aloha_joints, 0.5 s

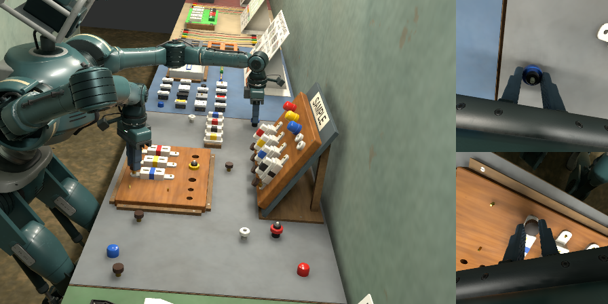R joints 123 25 -113 130 -71 66 48, 292 -68 860, 0 0 -100, -73 68 0, 22. L joints 86 48 -80 56 83 -91 16, 584 427 834, 5 1 -100, 14 -99 0, 29. Torso joints 259. Base. Camera 696 -1318 1595, -10 88 -46, 98 16 8
[1.501, 0.831, -1.400, 0.971, 1.447, -1.591, 0.274, 0.27, 2.140, 0.444, -1.971, 2.273, -1.240, 1.159, 0.835, 0.20, 0.259, 0.000, 0.000, 0.000]

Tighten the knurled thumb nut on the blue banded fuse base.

[1.500, 0.830, -1.400, 0.969, 1.447, -1.590, 0.273, 0.00, 2.274, 0.380, -2.097, 2.269, -1.150, 1.023, 1.959, 0.14, 0.260, 0.000, 0.000, 0.000]
